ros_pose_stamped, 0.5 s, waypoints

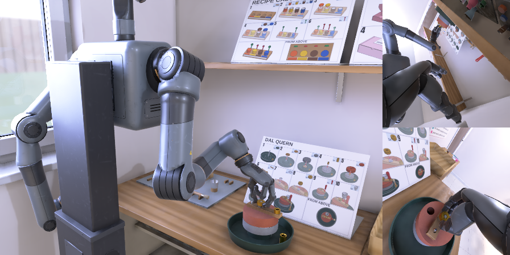R 341 -328 131, 0 0 -100, 11 -99 0, 21, tips 17 28 123, 25 66 125, 6 65 124, -13 40 59. L 91 266 114, 88 34 32, -28 93 -22, 96, tips 17 13 122, 29 -106 123, 6 -107 125, -18 -107 121. Base. Camera -547 -792 614, 73 64 -23, 66 -75 0
right_pose: {position: {x: 0.3406, y: -0.3279, z: 0.1308}, orientation: {x: -0.999, y: -0.054, z: 0.002, w: 0.001}}
right_gripper: {position: 0.0214}
right_thumb: {thumb_x: 0.0167, thumb_y: 0.0278, thumb_z: 0.1234}
right_index: {index_x: 0.0253, index_y: 0.0665, index_z: 0.1252}
right_middle: {middle_x: 0.0056, middle_y: 0.0650, middle_z: 0.1245}
right_ring: {ring_x: -0.0133, ring_y: 0.0404, ring_z: 0.0589}
left_pose: {position: {x: 0.0914, y: 0.2659, z: 0.1135}, orientation: {x: -0.172, y: 0.557, z: 0.054, w: 0.811}}
left_gripper: {position: 0.0960}
left_thumb: {thumb_x: 0.0168, thumb_y: 0.0126, thumb_z: 0.1220}
left_index: {index_x: 0.0291, index_y: -0.1060, index_z: 0.1235}
left_middle: {middle_x: 0.0056, middle_y: -0.1069, middle_z: 0.1246}
left_ring: {ring_x: -0.0180, ring_y: -0.1070, ring_z: 0.1210}
base: {forward: 0.0000, left: 0.0000, turn_left: 0.000}

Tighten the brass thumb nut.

right_pose: {position: {x: 0.3395, y: -0.3297, z: 0.1301}, orientation: {x: -0.876, y: -0.482, z: 0.001, w: 0.002}}
right_gripper: {position: 0.0295}
right_thumb: {thumb_x: 0.0165, thumb_y: 0.0242, thumb_z: 0.1234}
right_index: {index_x: 0.0253, index_y: 0.0701, index_z: 0.1253}
right_middle: {middle_x: 0.0056, middle_y: 0.0693, middle_z: 0.1244}
right_ring: {ring_x: -0.0134, ring_y: 0.0412, ring_z: 0.0585}
left_pose: {position: {x: 0.0906, y: 0.2659, z: 0.1137}, orientation: {x: -0.172, y: 0.557, z: 0.054, w: 0.811}}
left_index: {index_x: 0.0291, index_y: -0.1059, index_z: 0.1235}
base: {forward: 0.0000, left: -0.0002, turn_left: 0.000}
